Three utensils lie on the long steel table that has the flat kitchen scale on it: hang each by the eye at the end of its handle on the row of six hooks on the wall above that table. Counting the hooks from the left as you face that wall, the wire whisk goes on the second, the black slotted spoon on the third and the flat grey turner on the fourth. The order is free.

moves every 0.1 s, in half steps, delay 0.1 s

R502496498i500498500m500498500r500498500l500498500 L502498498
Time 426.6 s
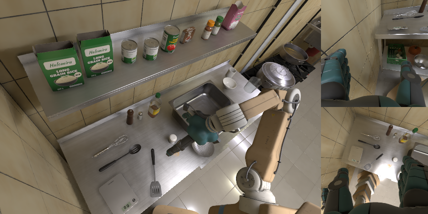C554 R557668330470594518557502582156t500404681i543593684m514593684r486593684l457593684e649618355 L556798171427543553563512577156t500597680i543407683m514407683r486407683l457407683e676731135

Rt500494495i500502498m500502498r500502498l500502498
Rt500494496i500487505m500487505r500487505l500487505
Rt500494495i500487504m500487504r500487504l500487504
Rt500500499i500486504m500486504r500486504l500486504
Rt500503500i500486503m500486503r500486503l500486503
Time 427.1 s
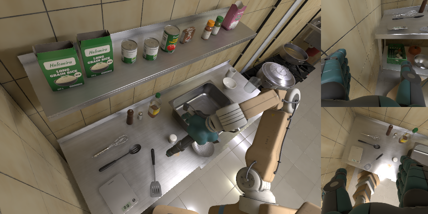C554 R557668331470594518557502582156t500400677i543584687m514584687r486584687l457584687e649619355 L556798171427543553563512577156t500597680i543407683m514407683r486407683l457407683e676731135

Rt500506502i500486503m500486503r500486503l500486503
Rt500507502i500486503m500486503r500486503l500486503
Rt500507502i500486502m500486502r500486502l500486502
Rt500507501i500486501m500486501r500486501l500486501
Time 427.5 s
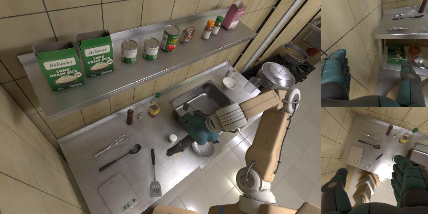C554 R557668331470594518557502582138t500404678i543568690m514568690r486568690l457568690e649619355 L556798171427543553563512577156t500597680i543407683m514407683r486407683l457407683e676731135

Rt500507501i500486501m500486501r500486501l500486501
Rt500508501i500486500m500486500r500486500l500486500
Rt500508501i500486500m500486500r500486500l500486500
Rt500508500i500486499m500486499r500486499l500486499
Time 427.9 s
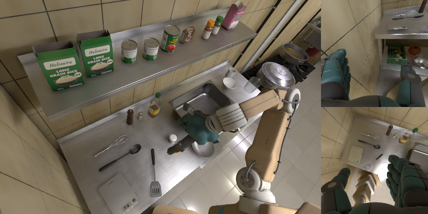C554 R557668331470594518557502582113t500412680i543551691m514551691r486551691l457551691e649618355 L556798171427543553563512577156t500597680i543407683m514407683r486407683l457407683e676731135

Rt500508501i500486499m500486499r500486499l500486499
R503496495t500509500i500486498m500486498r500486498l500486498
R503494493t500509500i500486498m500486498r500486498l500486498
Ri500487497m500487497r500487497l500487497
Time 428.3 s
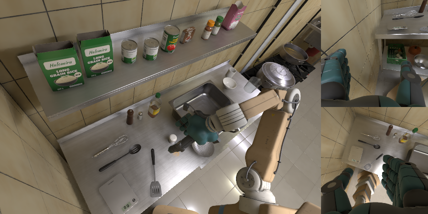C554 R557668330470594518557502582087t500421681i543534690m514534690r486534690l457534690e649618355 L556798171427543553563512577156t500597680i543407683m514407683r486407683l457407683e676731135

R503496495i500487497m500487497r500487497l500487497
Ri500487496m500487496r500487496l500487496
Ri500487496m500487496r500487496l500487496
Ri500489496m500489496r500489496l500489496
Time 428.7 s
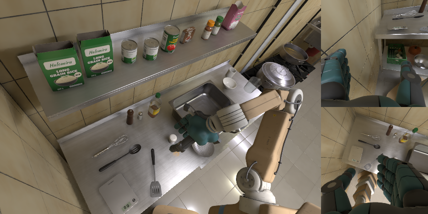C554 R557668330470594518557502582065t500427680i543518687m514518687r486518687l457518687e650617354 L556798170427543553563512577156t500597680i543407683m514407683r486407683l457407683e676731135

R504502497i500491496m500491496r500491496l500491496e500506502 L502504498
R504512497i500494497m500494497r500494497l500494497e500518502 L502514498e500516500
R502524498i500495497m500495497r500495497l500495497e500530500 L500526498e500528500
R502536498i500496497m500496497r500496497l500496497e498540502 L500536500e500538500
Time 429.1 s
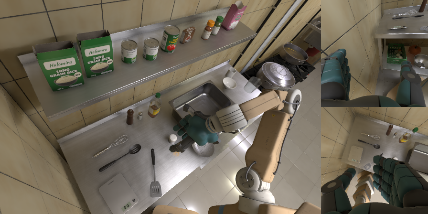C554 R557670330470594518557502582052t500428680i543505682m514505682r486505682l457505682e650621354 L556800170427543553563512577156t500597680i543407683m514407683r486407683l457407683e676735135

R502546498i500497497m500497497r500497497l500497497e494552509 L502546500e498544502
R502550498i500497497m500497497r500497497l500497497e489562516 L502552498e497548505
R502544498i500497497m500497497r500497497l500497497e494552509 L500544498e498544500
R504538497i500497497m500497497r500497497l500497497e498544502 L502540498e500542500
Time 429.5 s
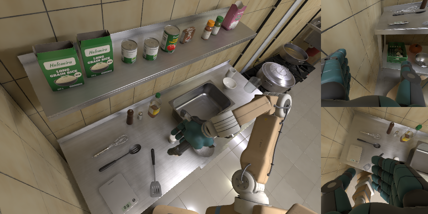C554 R557681330470594518557502582048t500428680i543501678m514501678r486501678l457501678e648633357 L556811171427543553563512577156t500597680i543407683m514407683r486407683l457407683e675745136

R504536497i500497497m500497497r500497497l500497497e500540500 L502538498e500540500
R503538495i500497497m500497497r500497497l500497497e498544502 L504540497e500540500
R502540498i500497497m500497497r500497497l500497497e497546505 L502540498e500542500
R502540498i500498497m500498497r500498497l500498497e496546503 L502540498e500542500
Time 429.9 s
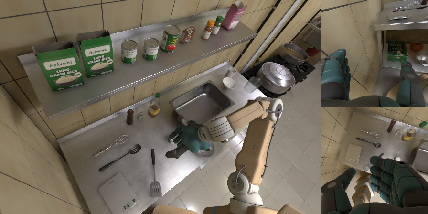C554 R557690330470594518557502582044t500428680i543497674m514497674r486497674l457497674e648643357 L556820171427543553563512577156t500597680i543407683m514407683r486407683l457407683e676753136

R502538498e498544502 L500540498e500542500
R502536498i500499499m500499499r500499499l500499499e498544502 L502538498e500540500
R502536498e498542502 L502538498e500540498
R502536498e498544502 L502538498e500540500
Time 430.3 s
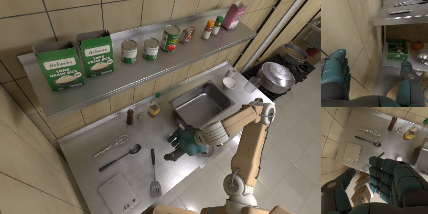C554 R557699330470594518557502582042t500428680i543496672m514496672r486496672l457496672e647652358 L556829171427543553563512577156t500597680i543407683m514407683r486407683l457407683e675762136

R504538497e495548505 L502540498e500540500
R504540497e493552507 L502540500e500542500
R502536498e498546502 L502536500e500540498
R502528498e506530491 L502528498e501536496
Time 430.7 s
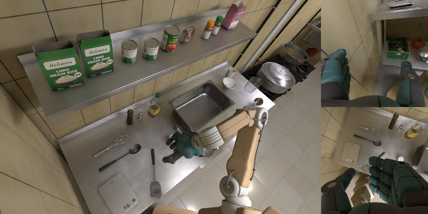C554 R557708330470594518557502582042t500428680i543495672m514495672r486495672l457495672e646663359 L556838171427543553563512577156t500597680i543407683m514407683r486407683l457407683e675771136

R504516497e508518488 L502520498e501526496
hold
hold
hold
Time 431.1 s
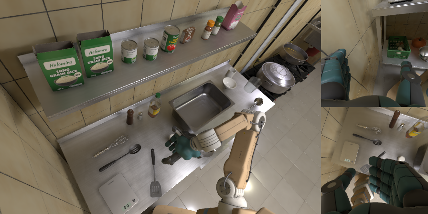C554 R557711330470594518557502582042t500428680i543495672m514495672r486495672l457495672e647665357 L556841171427543553563512577156t500597680i543407683m514407683r486407683l457407683e676775135

hold
hold
hold
R499498496500498502500
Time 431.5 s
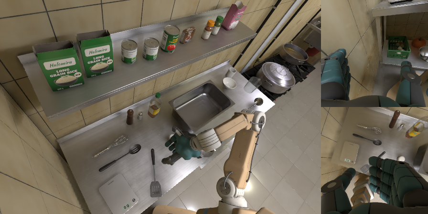C554 R557711330470594518557502582042t500428680i543495672m514495672r486495672l457495672e647665357 L556842171427543553563512577156t500597680i543407683m514407683r486407683l457407683e676774135

R491492494501494506500
R478486490500488510500
R464478485501482516500
R453468479501476524500
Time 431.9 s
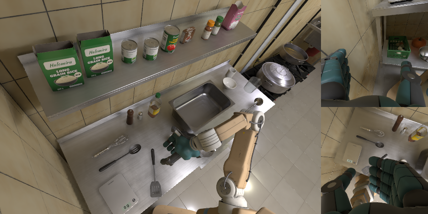C554 R552709328462591515549506587042t500428680i543495672m514495672r486495672l457495672e647666358 L556842171427543553563512577156t500597680i543407683m514407683r486407683l457407683e676775135

R444456474502468530500
R433446468505462536500e485526519
R425430460508458541500
R427410449512454549500e481526518
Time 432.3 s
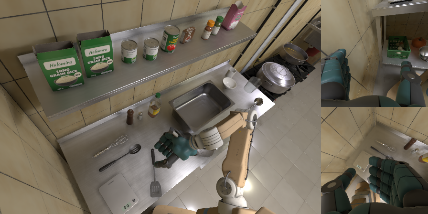C554 R538698323438579505522511597042t500428680i543495672m514495672r486495672l457495672e645670361 L555842171427543553563512577156t500597680i543407683m514407683r486407683l457407683e676775135

R429390439513450557500e453558540
R430372432517446564500e448556537
R441352426522446571500e454542525
R461332414528446580500e447542523
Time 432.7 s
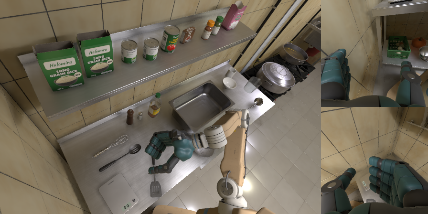C554 R523672309412545484481498598042t500428680i543495672m514495672r486495672l457495672e636680368 L556842171427543553563512577156t500597680i543407683m514407683r486407683l457407683e676774135

R485316405532448588500e442538517
R513304402533450595500e438534514
R543296400535454603500e431530510 L502498498
R579298403536462609500e425526503
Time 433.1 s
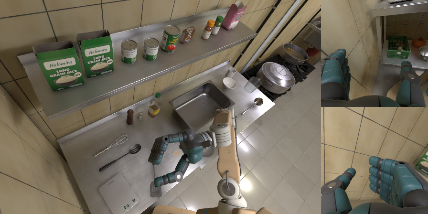C554 R524637292409499459463460584042t500428680i543495672m514495672r486495672l457495672e626686370 L556842171427543553563512577156t500597680i543407683m514407683r486407683l457407683e676775135

R614304408533468618500e422520497
R647320418526470619500e415518490
R652344444506466601500
R622368480479454561500
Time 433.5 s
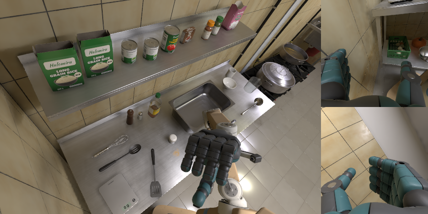C554 R550596274445448435496424564042t500428680i543495672m514495672r486495672l457495672e609690370 L556842171427543553563512577156t500597680i543407683m514407683r486407683l457407683e676774135

R578390513464440523500
R553396532458430506500
R539400545457428500500
R528404550459428498500
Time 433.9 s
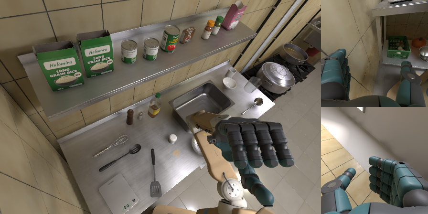C554 R566573277484425436477440577042t500428680i543495672m514495672r486495672l457495672e587692362 L555842171427543553563512577156t500597680i543407683m514407683r486407683l457407683e676775135

R514410552458432496500
R496416552460434492500
R477424549461436489500
R457432541462436485500
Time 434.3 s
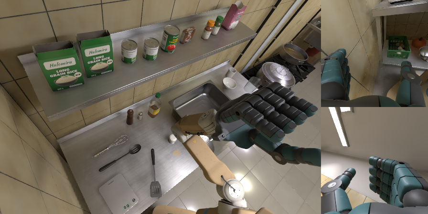C554 R567552290508408462433467566042t500428680i543495672m514495672r486495672l457495672e563689343 L556842171427543553563512577156t500597680i543407683m514407683r486407683l457407683e676774135

R440440528466440480500
R427448514469444478500
R422456497473446477500
R417464482477450476500
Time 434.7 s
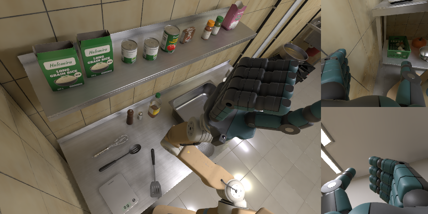C554 R552541293505401486407490537042t500428680i543495672m514495672r486495672l457495672e551685324 L555842170427543553563512577156t500597680i543407683m514407683r486407683l457407683e676774135

R414470468480454473500
R416476457482458473500
R422482446487462474500
R429488441491466475500
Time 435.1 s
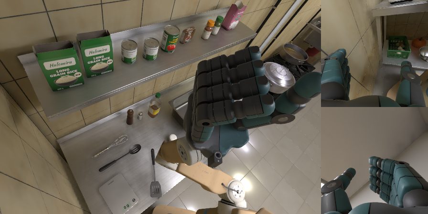C554 R536537286491400498401509509042t500428680i543495672m514495672r486495672l457495672e546682310 L555842170427543553563512577156t500597680i543407683m514407683r486407683l457407683e676774135

R437494439493470477500
R444498442496472478500
R455498446498476482500
R464500452499482484500
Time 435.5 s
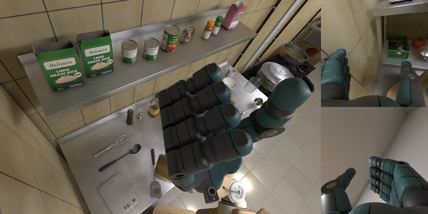C554 R522536272476403499404524487042t500428680i543495672m514495672r486495672l457495672e544679296 L555842170427543553563512577156t500597680i543407683m514407683r486407683l457407683e676774135

R474500462500486488500
R484500472500490492500
R491500485501494494500
R499500494
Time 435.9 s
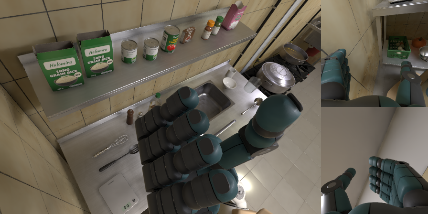C554 R515537264468405496408532478042t500428680i543495672m514495672r486495672l457495672e544677289 L556842170427543553563512577156t500597680i543407683m514407683r486407683l457407683e676774135

hold
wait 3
R505496505
R508496509
R508498509
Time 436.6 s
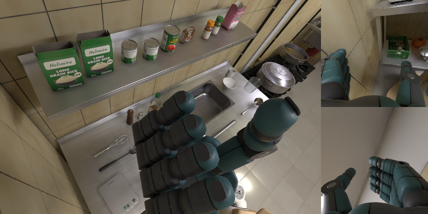C554 R515537263468405496408532478042t500428680i543495672m514495672r486495672l457495672e544677289 L556842170427543553563512577156t500597680i543407683m514407683r486407683l457407683e676774135

hold
R505498505
hold
hold
R497502507495500493500
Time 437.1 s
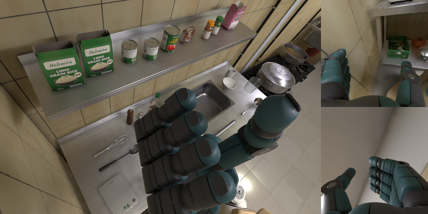C554 R516537264468405496408532478042t500428680i543495672m514495672r486495672l457495672e544677290 L555842170427543553563512577156t500597680i543407683m514407683r486407683l457407683e676774135

R490506512489500484500
R481514516485500476500
R473524518484500469500
R461542520481500457500
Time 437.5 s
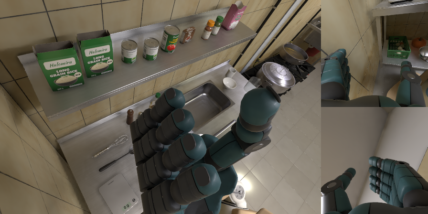C554 R511540266455411504413543474042t500428680i543495672m514495672r486495672l457495672e544677288 L556842170427543553563512577156t500597680i543407683m514407683r486407683l457407683e676774135

R451560518482500449500
R444580517483500444500
R438596516484500442500
R438604518486502442500
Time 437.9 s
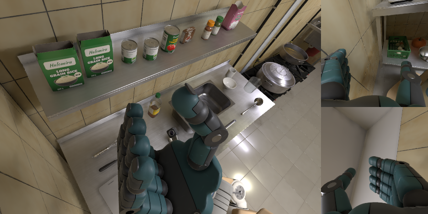C554 R499556270425435514435568467042t500428680i543495672m514495672r486495672l457495672e544676286 L556842170427543553563512577156t500597680i543407683m514407683r486407683l457407683e676774135

R443604519489502445500
R447606523490502449500
R447608529490502451500
R449608532491502453500
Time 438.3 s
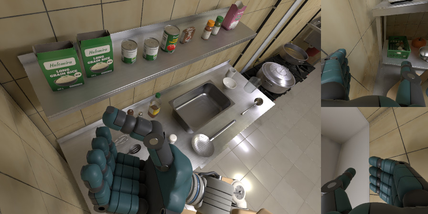C554 R487577273408465518461584462042t500428680i543495672m514495672r486495672l457495672e544677286 L555842170427543553563512577156t500597680i543407683m514407683r486407683l457407683e676774135

R450608534491502455500
R452608534492502459500
R452608536492504461500
R454608538493504463500
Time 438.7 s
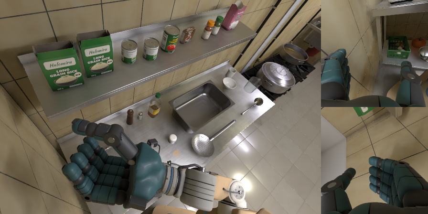C554 R475602280402498521489590457042t500428680i543495672m514495672r486495672l457495672e542681290 L555842170427543553563512577156t500597680i543407683m514407683r486407683l457407683e676774135

R456608537493504465500
R458610537493504467500
R458612535494502469500
R460614536494502469500
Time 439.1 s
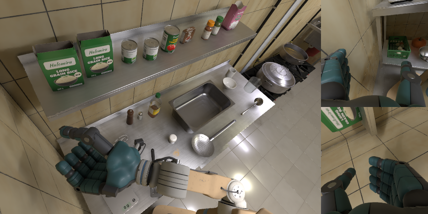C554 R465627287406524523511587452042t500428680i543495672m514495672r486495672l457495672e541688294 L555842170427543553563512577156t500597680i543407683m514407683r486407683l457407683e676774135

R463614538494504471500
R465614538495504473500
R467614537495502473500
R469616539495504473500
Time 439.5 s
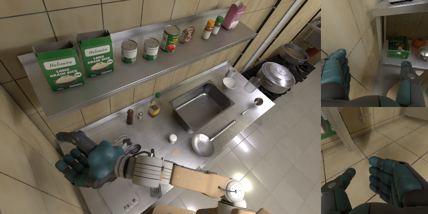C554 R455656295415547524530580448042t500428680i543495672m514495672r486495672l457495672e539701299 L555842170427543553563512577156t500597680i543407683m514407683r486407683l457407683e676774135

R474618542495504474500
R478618541495504476500
R480616545494504479500
R482618544494504479500
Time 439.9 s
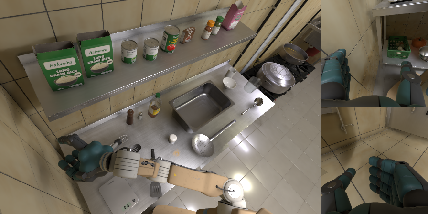C554 R450680303425562524542572445042t500428680i543495672m514495672r486495672l457495672e539709302 L555842170427543553563512577156t500597680i543407683m514407683r486407683l457407683e676774135

R487616545496506478500
R493620546496506478500
R497616547496506478500
R501618549496506478500
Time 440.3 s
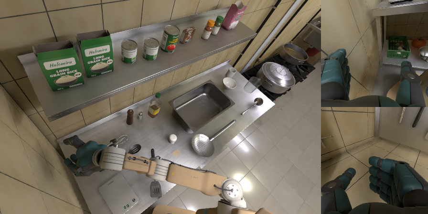C554 R446710314439575524551561440042t500428680i543495672m514495672r486495672l457495672e541722307 L555842170427543553563512577156t500597680i543407683m514407683r486407683l457407683e676774135

R505616548494506481500
R510618549495506483500
R514616550497506482500
R520616551496506480500
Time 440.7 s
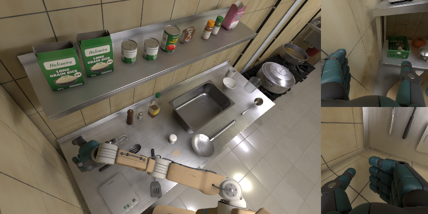C554 R447733323450583524556552436042t500428680i543495672m514495672r486495672l457495672e544730311 L555842170427543553563512577156t500597680i543407683m514407683r486407683l457407683e676774135

R522616551496506480500
R526614548497508482500
R529614545497508484500
R533614544497506484500
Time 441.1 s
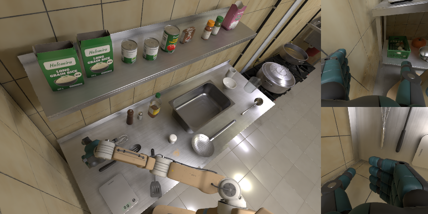C554 R452763335465591524560541431042t500428680i543495672m514495672r486495672l457495672e549742316 L556842170427543553563512577156t500597680i543407683m514407683r486407683l457407683e676774135

R535612542495506485500
R534606540497506486500
R531600535498506488500
R525584526498504492500
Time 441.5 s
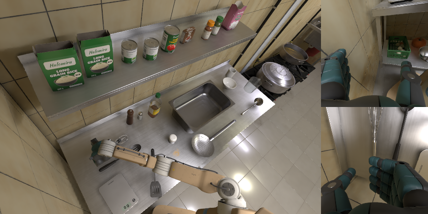C554 R458785343476594522561533428042t500428680i543495672m514495672r486495672l457495672e552748319 L556842170427543553563512577156t500597680i543407683m514407683r486407683l457407683e676774135

R522568518499504494500
R516552511
R509538506
R507524503
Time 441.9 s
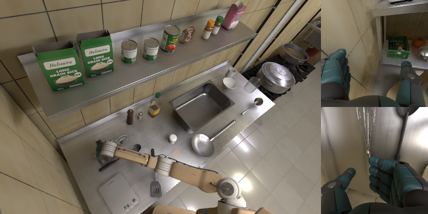C554 R463802348481596522560529426042t500428680i543495672m514495672r486495672l457495672e556754319 L556842171427543553563512577156t500597680i543407683m514407683r486407683l457407683e676774135

R504512499
hold
hold
R502496500
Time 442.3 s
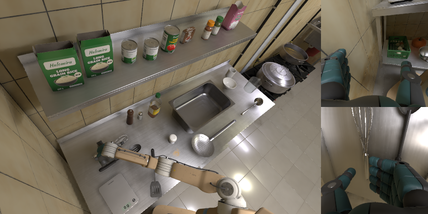C554 R463805348481596522560529426042t500428680i543495672m514495672r486495672l457495672e556755319 L556842170427543553563512577156t500597680i543407683m514407683r486407683l457407683e676774135

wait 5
R501494496
hold
hold
R504498497500500498500
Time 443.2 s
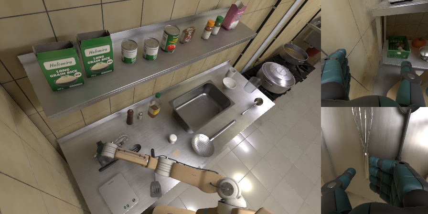C554 R463805348481596522560529426042t500428680i543495672m514495672r486495672l457495672e556754319 L556842170427543553563512577156t500597680i543407683m514407683r486407683l457407683e676774135

hold
hold
R502498502
R503502504
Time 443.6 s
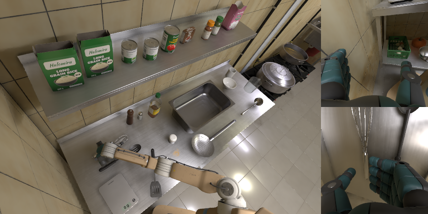C554 R463805348482596522561529426042t500428680i543495672m514495672r486495672l457495672e556754319 L555842170427543553563512577156t500597680i543407683m514407683r486407683l457407683e676774135

R503506506500502502500
R505506505
R505506505502502500500
R503506504
